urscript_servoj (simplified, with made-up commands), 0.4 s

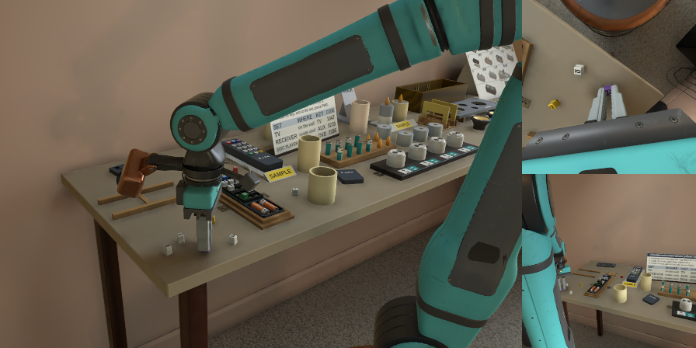R joints -56 -16 134 0 62 -10, 277 322 24, 0 0 -100, -92 40 0, 10. Camera -440 479 470, 86 -31 -39, -33 -94 3
servoj([-0.9796, -0.2796, 2.3367, 0.0001, 1.0805, -0.1803])
rq_move(232)

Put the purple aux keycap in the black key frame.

servoj([-0.8768, -0.3417, 2.2671, 0.0010, 1.2129, 0.0151])
rq_move(236)
